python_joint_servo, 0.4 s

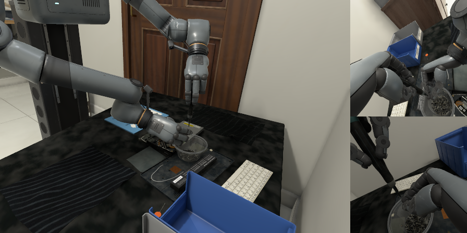R joints 40 30 -74 82 151 32 -18, 576 65 603, 30 81 -50, 94 -34 1, 0, tips 16 40 123, 24 51 125, 6 44 71, -13 40 63. L joints 33 43 -45 106 53 -57 -4, 572 71 723, 6 1 -100, -55 83 -3, 8, tips 16 -34 123, 24 -57 124, 6 -59 124, -14 -43 56. Torso joints 526. Base. Camera 883 -468 960, -50 74 -44, 81 59 7
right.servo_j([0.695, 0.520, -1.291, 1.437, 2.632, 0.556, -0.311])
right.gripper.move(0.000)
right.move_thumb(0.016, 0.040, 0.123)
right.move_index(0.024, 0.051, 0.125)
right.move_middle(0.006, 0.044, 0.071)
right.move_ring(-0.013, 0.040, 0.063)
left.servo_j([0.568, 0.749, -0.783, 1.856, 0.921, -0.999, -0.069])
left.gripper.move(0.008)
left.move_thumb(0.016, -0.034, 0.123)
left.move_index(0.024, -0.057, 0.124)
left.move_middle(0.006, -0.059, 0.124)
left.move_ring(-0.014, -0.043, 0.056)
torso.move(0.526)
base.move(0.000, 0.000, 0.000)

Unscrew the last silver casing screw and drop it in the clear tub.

right.move_thumb(0.017, 0.042, 0.122)
right.move_index(0.024, 0.048, 0.124)
right.move_ring(-0.013, 0.040, 0.064)
left.servo_j([0.568, 0.750, -0.783, 1.857, 0.921, -0.999, -0.069])
left.gripper.move(0.000)
left.move_thumb(0.022, -0.069, 0.106)
left.move_index(0.023, -0.039, 0.116)
left.move_middle(0.006, -0.040, 0.114)
left.move_ring(-0.013, -0.042, 0.057)
